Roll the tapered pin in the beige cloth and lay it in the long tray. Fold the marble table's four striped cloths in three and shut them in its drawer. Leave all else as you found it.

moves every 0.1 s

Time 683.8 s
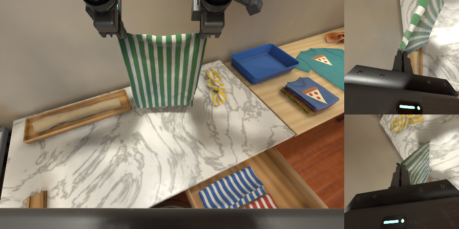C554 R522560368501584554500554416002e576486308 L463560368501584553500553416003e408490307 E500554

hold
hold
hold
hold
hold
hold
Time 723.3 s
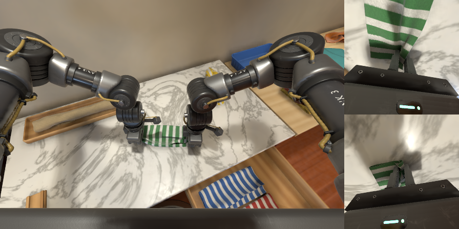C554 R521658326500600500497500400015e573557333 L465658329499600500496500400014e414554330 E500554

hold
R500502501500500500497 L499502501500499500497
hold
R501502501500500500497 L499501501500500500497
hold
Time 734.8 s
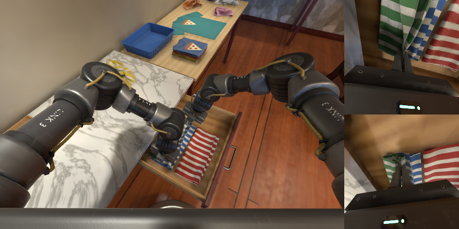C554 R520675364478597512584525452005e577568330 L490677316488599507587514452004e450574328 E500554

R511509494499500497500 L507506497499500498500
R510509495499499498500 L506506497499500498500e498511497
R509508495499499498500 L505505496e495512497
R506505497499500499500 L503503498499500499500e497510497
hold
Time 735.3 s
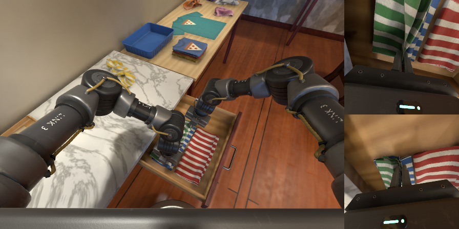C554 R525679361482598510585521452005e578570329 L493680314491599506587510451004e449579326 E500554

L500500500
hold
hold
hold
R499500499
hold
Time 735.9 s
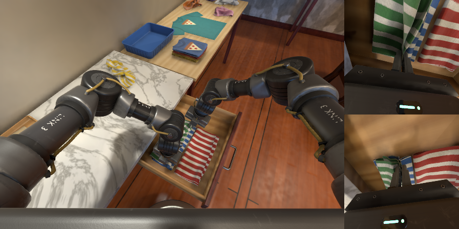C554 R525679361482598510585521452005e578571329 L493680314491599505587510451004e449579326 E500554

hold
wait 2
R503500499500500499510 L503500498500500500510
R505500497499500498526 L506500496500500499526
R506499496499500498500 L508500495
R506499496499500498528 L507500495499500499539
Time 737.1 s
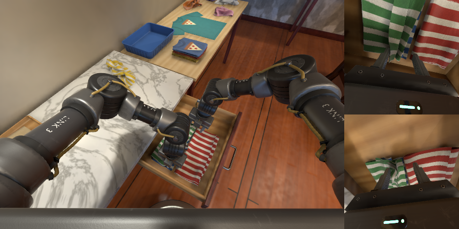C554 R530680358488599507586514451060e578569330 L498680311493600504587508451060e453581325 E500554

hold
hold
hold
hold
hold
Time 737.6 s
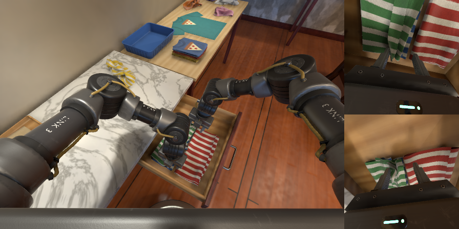C554 R530680358488599507586514451060e578569330 L499680311494600504587507451060e453581325 E500554

R502498499 L502498499
R503497499499500500500 L503496498
R504497498 L504495498499500501500
R505498497499500500496 L505496497499500500496
R506499496 L507497496
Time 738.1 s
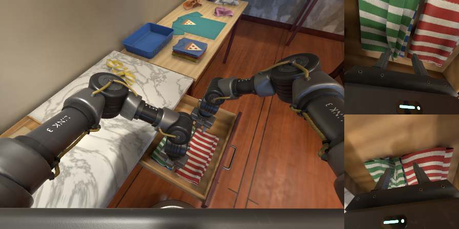C554 R532678357488599506586513451060e580568330 L500678310494600503587507451057e454580325 E500554

R507500496499500499493 L508498495500500500496
R508500495 L509499495500500500500
R508500495500500498500 L509499495499500499497
R508500496 L508499495
R506498496499500498500 L507498496
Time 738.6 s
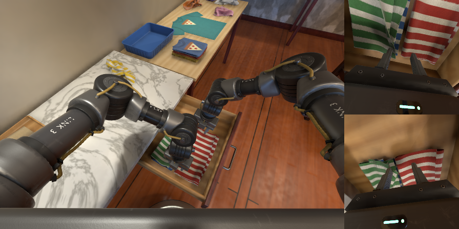C554 R536678355490599506587511451053e583568329 L505677307495600502587506451050e458581324 E500554

R505492497 L505492497500500499500
R502485499498499498497 L503486499499500498500e497488505
R501481500 L501483500499500497500
R499479500499500498500 L499481500499500498500
R500481499499501497500 L499483499498500498500
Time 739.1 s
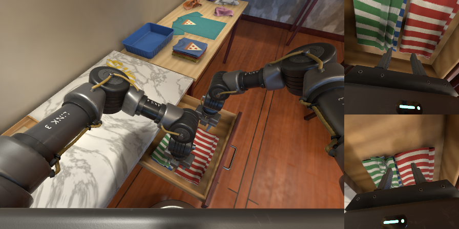C554 R537671354493600503587507451050e584562330 L506671307498600501587502451050e456576326 E500554

R499484500499500498500 L500486500
R500491500 L500492500
hold
hold
hold
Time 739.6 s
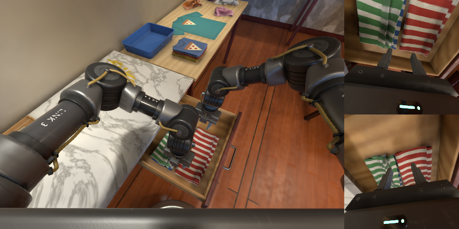C554 R537667354495600503587506451050e583559331 L506667307499600500587501451050e455573327 E500554

R495501502499500498508 L496501503499501498508
R489503505497500496520 L491503505499502496520
R484505507496500494500 L487504507498502495500
R482505508497500493513 L485505508498502495512
R481505508497500493500 L484505509497503495500
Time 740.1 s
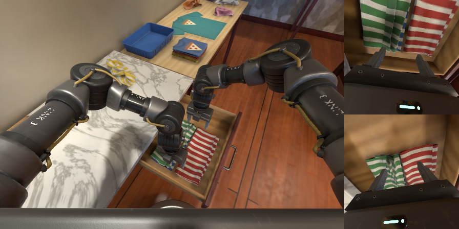C554 R531669357504600498587495451081e570561332 L501669310506600497585493448081e445575328 E500554

R482504507497500493509 L485505508497503495508
R485505506497500494500 L488505508498502495500
R488506505497500495500 L490506506499502496500
R492507504e479514495 L494507504
R497508502500500499500e490515497 L497509501
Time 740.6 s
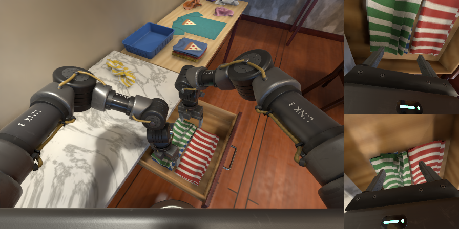C554 R524672360512599493586486452090e552567330 L496672313512599494583486445090e433577328 E500554

R501510500 L500510500
R501511499 L501511499
R500511499 L501511500
R500510500 L500511500
R500510500 L500511499
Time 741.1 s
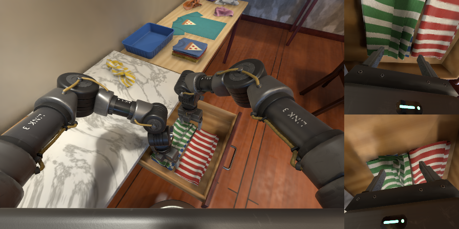C554 R524677360512599493586486452090e550572329 L496677313512599494583486445090e433581327 E500554

R501510500 L500511499e502506498
R501509499 L501509499e502503499
R502507499e500511498 L502507499
R502504499 L502504499
R504501498 L503501498
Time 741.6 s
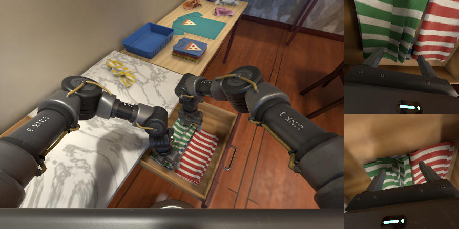C554 R525681360512599493586486452090e549577327 L496682312512599494583486445090e434584326 E500554

R504499497 L504499498
R504499497 L504499497
R504500498 L504500497
R504500498 L504500498
R504500498 L504500498
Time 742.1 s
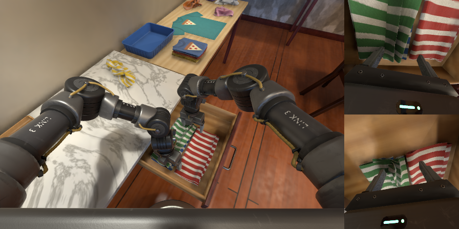C554 R527681358512599493586486452090e553576328 L498682311512599494583486445090e436584326 E500554

R504500498 L504499498
R504499497 L504499498
R504499497 L503500498
R504500498 L503500498
R503500498 L503500498
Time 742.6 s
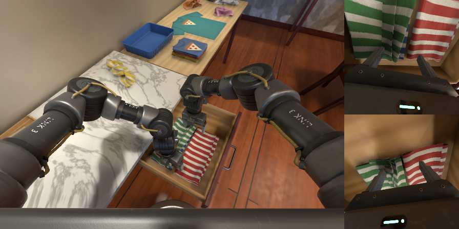C554 R529681357512599493586486452090e556575329 L500681310512599494583486445090e438584325 E500554

hold
L501500499
hold
hold
R501499499 L500498500
R502499499 L500496500499500500500
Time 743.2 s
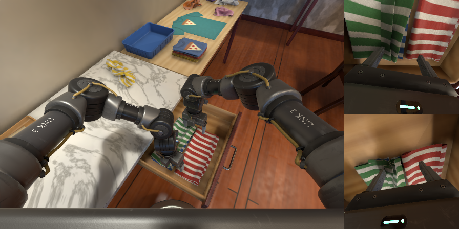C554 R530681357512599493586486452090e557575329 L501681310512599494583486445090e439584325 E500554

R502498499 L499495501
R502498499 L499496500
R502498499 L500496500
R502499499 L500496500
R502499499 L499497501
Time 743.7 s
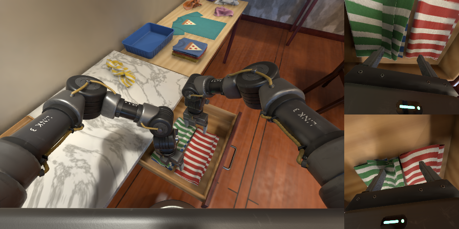C554 R531680357512599493586486452090e559574329 L500679310512599493583486446090e438583326 E500554

R502498498 L498498501
L497498502
R501499499 L497498503
R501499499 L497498503
R502498499 L497499503
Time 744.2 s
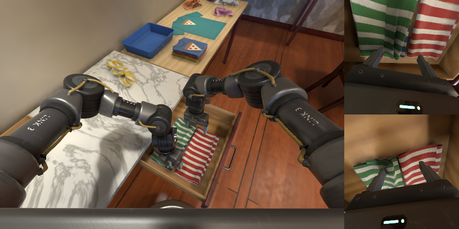C554 R531679356512599493586486452090e560574329 L499678311512599493583486446090e437582326 E500554

R502498499 L497499502
L497498502
R501499499 L497498503
R501498499 L497499503
R502498499 L497499502
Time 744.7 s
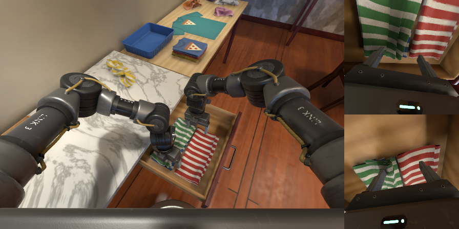C554 R532678356512599493586486452090e561573330 L497677313512599493583486446090e435581327 E500554

R502498499 L497499502
R502498499 L499500503
R502498498 L500502503
R503497498 L501503502
R504497498 L501503502
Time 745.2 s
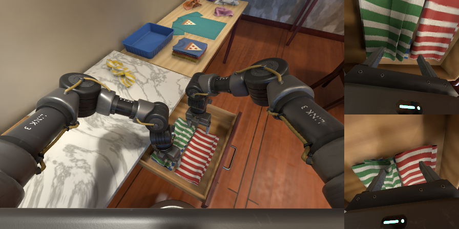C554 R534677355512599493586486451090e563572330 L497678314512599493583486446090e434581327 E500554

R503497498 L502503503
R503498498 L502503503
R503498498 L501503502
R504498498 L501504501
R505498498 L501504500
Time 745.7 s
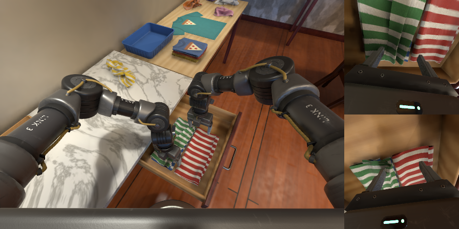C554 R535676354512599493586486452090e566571330 L498680315512599493583486446090e435582326 E500554

R505499497 L501504499
R504499497 L500503499
R504499497 L500503500
R504500497 L500503500
R504501498
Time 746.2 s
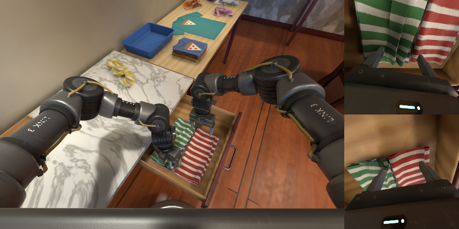C554 R538676353512599493586486452090e569570330 L498681315512599493583486446090e436584326 E500554

R504502498 L501502499
R503502498
R503502498 L500501500
R503502498
L500501500
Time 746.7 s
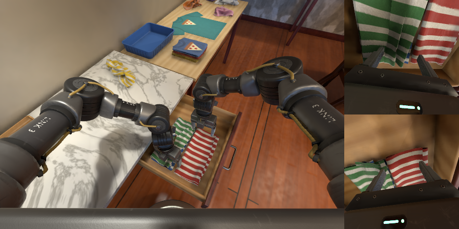C554 R539677352512599493586486452090e571571330 L498682315512599493583486446090e436584326 E500554

R501501499 Le502497501
hold
L500499500
hold
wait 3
L499500499
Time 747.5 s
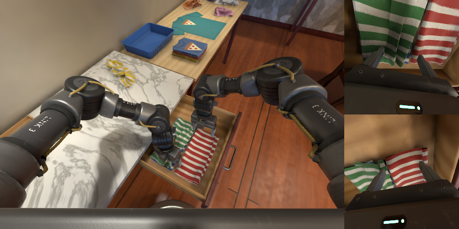C554 R539677351512599493586486452090e571571330 L498682315512599493583486446090e436584326 E500554

hold
hold
hold
L502499499
L504499498
L504500498
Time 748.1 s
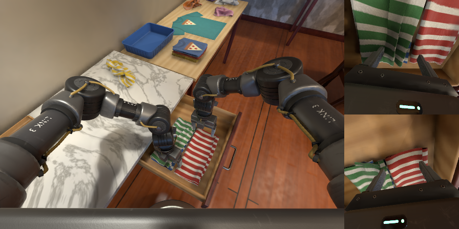C554 R540677351512599493586486452090e571571330 L499682314512599493583486446090e437584326 E500554

L503500498
L503500498
L504500498
L504500498
L504499498
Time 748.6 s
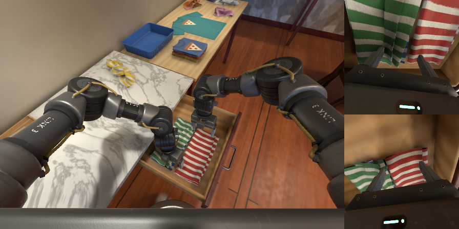C554 R539677351512599493586486452090e571571330 L501682313512599493583486446090e438584325 E500554

L504499498
L504500498
L504500498
L503500498
hold
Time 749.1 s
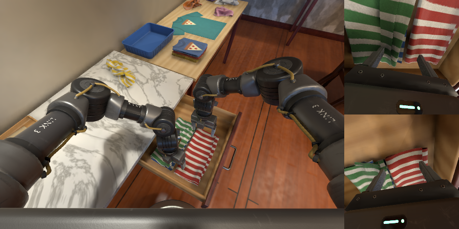C554 R539677351512599493586486452090e571571330 L502682312512599493583486446090e440585325 E500554

hold
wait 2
R500497500 L500495500
R500495500 L500490500
R500494501 L500488501501500500500
R499495500 L500489500
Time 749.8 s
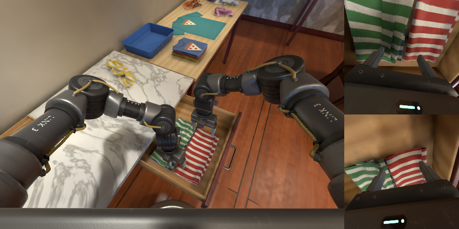C554 R539675352512599493586486452090e572570330 L502678313512599494583486445090e440583326 E500554

R499494500 L499489500
R499494501 L499488500
R499495501 L499488501
R498496500 L499488500500500500497
R496496500 L496487499500502501500
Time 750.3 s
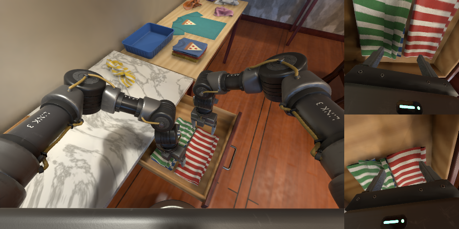C554 R539673352512599493586486452090e572568330 L502672313512599494583486445087e439579327 E500554

R493497501 L494485499501504502493
R492498501 L493485499501504502500e501484505
R492499500 L493485499501504502497
R491499500 L493484499501505502500
R491499501 L493484499502505502496
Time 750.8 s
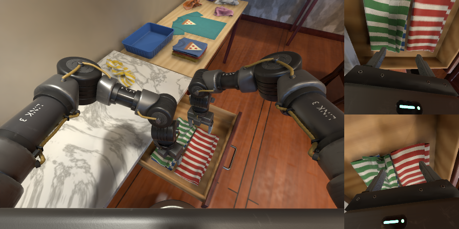C554 R534672352512599493586486452090e568568331 L498664312508600495578490438075e438571330 E500554

R492499501 L492485499502504502500
R492499500 L492484499501504502497
R491499500 L492484499501504502500
R491499501 L492484499501505502496
R492499501 L492484499501505502500
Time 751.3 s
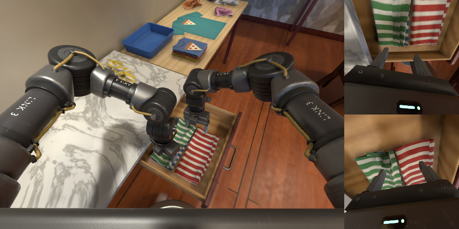C554 R530671353512599493586486451090e564568331 L494655312505600497573495432069e438564331 E500554

R492499500 L492485500501504502497
R491498500 L493485499501504502500
R492498501 L493484499501504502496e501481502
R492499501 L492484499501504502500e502476502
R492499501 L492485500502505502500e502472502
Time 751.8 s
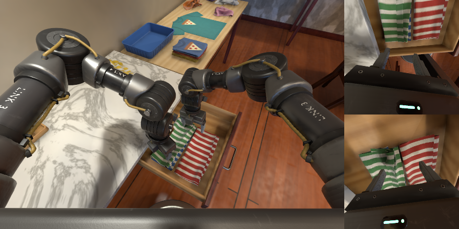C554 R526671353512599493586486451090e560568331 L490648311502600499569498427062e437555332 E500554

R493499500 L492487500501505501500e501477501
R494499500 L491488501501505501497e496484500
R496501499 L490490502500505501500
R497502498 L489492502500505501500
R498501498 L489492503500505500500
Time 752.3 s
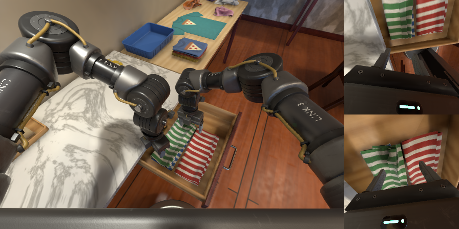C554 R523671353512599493586486452090e558569330 L485642312500600501561501421059e435547332 E500554

R498501497501500501500 L489492504500505500500
R498502497 L489493504500505500500
R498502498 L489493503500505500497
R498502498 L488493503500505500497
R498501498 L488493503500505500500
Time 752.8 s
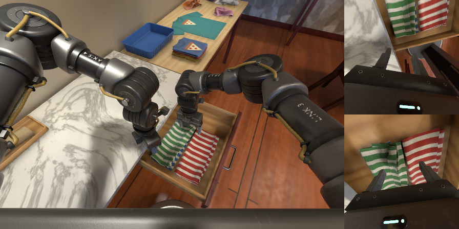C554 R522672352511599494586487451090e558569330 L479638314500600501554501416056e428543332 E500554

R498501498 L488493504500505500500
R499501498500500501500 L489493504500506500500
R499502497 L489493503500506501500
R499502497 L489493503500505501500
R498502498 L489493504500505500500
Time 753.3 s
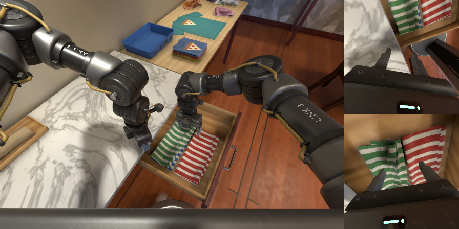C554 R522673350511599494587488451090e558570330 L473635316500600501545501411056e421539331 E500554

R498501498501500501500 L489493504500505500497
R498501498 L488493503500505500500
R499501498 L489492503500505500500
R499502498 L489492503500505500500
R498502498 L489493504500505500500
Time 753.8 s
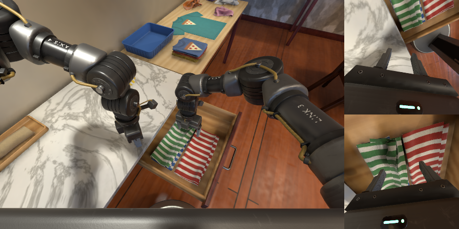C554 R521674349510599495587489451090e559571330 L467631318500600501537501407053e413536329 E500554

R498501498 L489493504500505500500e487491496
R498501498 L489493503500505500500e490490495
R498501498501500501500 L488493503500506500500
R498502498 L488493503500506500497
R499501498 L489492504500505500500
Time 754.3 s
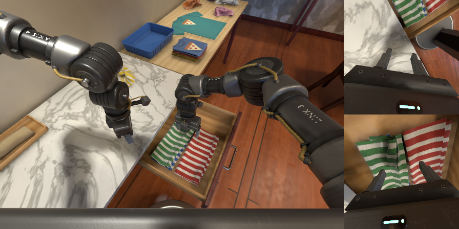C554 R519674348509600496587490451090e559571330 L460626320501600501526501403051e406532326 E500554

R499502498 L489493503500505501500
R499501498 L488493503500505501500
R498501498500500501500 L489493504500505500500
R498501497 L489493504500505500500
R499502498 L489493503500505500500
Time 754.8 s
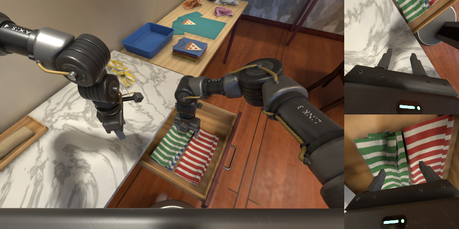C554 R519675347508600496587491451090e559572330 L455623322500600501518501402050e400529323 E500554

R499502498 L488493503500505500500
R498502498 L488493504500505500497
R498501497501500501500 L489493504500506500500
R498501497 L489493503500506500500
R499502498 L489492503500505501500
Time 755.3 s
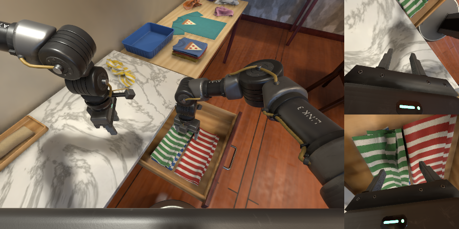C554 R518676346507600496587492451090e560573330 L448619324500600501507501400047e393527320 E500554

R498502498 L489492503500505501500
R498501498e500498499 L489493504500505500500
R498501498500500501500e500498500 L490494503500504500500
L494497502
L498499500500501500500
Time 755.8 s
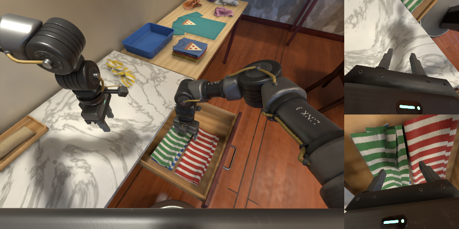C554 R517677345506600496587493451090e559573330 L444617325500600501500501400047e389525317 E500554

hold
hold
hold
L500500500
R499498500501497500500
R497496500501493501500
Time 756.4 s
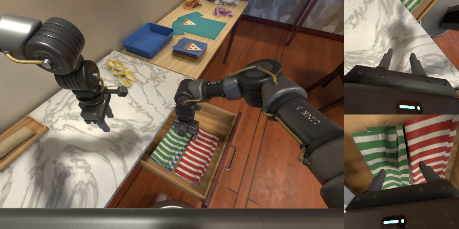C554 R517676345506600497588493454090e559573330 L444616325500600501500501400047e388525316 E500554

R495494499501488503504
R494492499501484504500
R493491499502483504503
R493490499502483503500
R493491498502482503500
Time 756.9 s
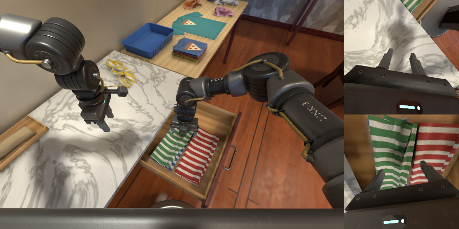C554 R513672345500600501598500481097e561568331 L444616325500600501500501400047e388525316 E500554

R493491499502482504500
R493492499502482504504
R493495499502483502500
R493498499502483502500
R493500499503482501500
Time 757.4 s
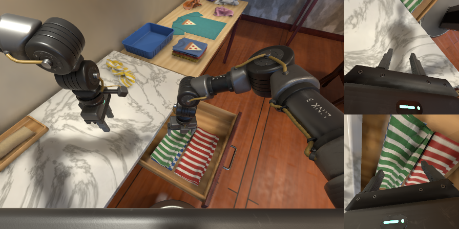C554 R510669344495600504599505514101e562565331 L444616325500600501500501400047e388525316 E500554

R493501500504483501503e494493501
R493501499504482501500e493493501
R493500499503482501500e497497500
R493501499503482501500e497498500
R493502499503483501500e498500500
